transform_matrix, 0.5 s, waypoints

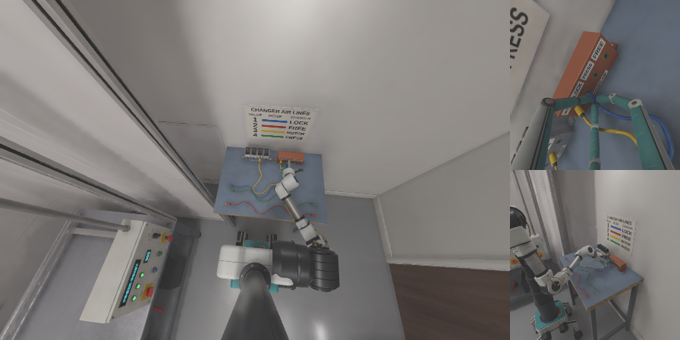R 640 -175 47, 74 -3 -68, -68 3 -74, 9, tips 0 -14 200, 9 4 200, -8 4 200. Base. Camera 37 -1 1150, 44 4 -89, 9 -100 0
matrix: -0.038 -0.676 0.736 0.640 -0.999 0.027 -0.027 -0.175 -0.002 -0.736 -0.677 0.047; gripper: 0.009; thumb: 0.000 -0.014 0.200; index: 0.009 0.004 0.200; middle: -0.008 0.004 0.200
base: 0.000 0.000 0.000

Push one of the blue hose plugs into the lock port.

matrix: -0.024 -0.481 0.877 0.642 -1.000 0.019 -0.017 -0.177 -0.008 -0.877 -0.481 0.047; gripper: 0.000; index: -0.001 0.002 0.197; middle: 0.002 0.002 0.197
